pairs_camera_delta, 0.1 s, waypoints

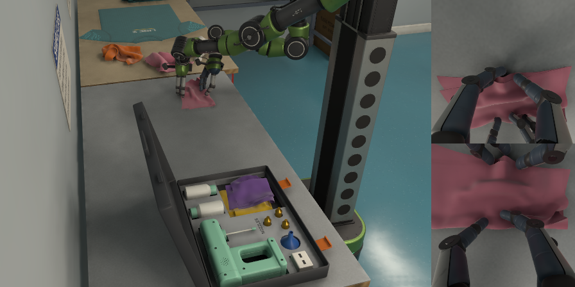R -50 -243 1914, -35 81 47, -37 -58 73, 32, tips 0 -34 146, 12 3 147, -12 27 147. L -152 -228 1893, -9 84 53, 4 -53 85, 23, tips 0 27 146, 12 -4 147, -12 -23 147. Base. Camera 884, 0 -83 -56

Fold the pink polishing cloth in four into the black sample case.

R: position x=+0 y=+4 z=+3 rotation rx=+0.7 ry=+0.3 rz=+0.3 grip=-31 thumb thumb_x=+0 thumb_y=+22 thumb_z=-6 index index_x=+0 index_y=-14 index_z=-8 middle middle_x=+0 middle_y=-17 middle_z=-5 | L: position x=+1 y=+4 z=+1 rotation rx=-0.5 ry=+0.0 rz=-0.1 grip=-19 thumb thumb_x=+0 thumb_y=-7 thumb_z=+0 index index_x=+0 index_y=+4 index_z=+0 middle middle_x=+0 middle_y=+2 middle_z=+0 | base forward=+0 left=+0 turn_left=+0.0
